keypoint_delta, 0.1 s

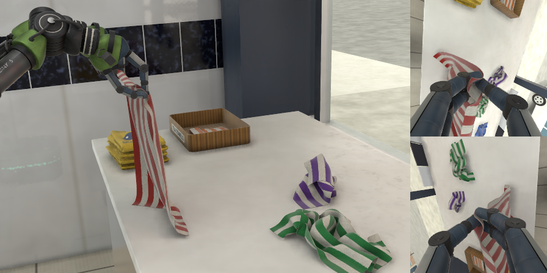R -160 258 1179, 56 82 11, -80 57 -20, 0, tips 0 -5 146, 12 3 146, -12 6 147. L -250 258 1429, 50 82 27, 74 -57 36, 0, tips 0 3 145, 12 -4 146, -12 -4 148. Base. Camera 644, -2 30 95, 100 5 0

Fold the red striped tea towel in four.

R499500500501499500501499500t500525485i500481490m500479489 L499500500t500475484i500517491m500522488 B467549499
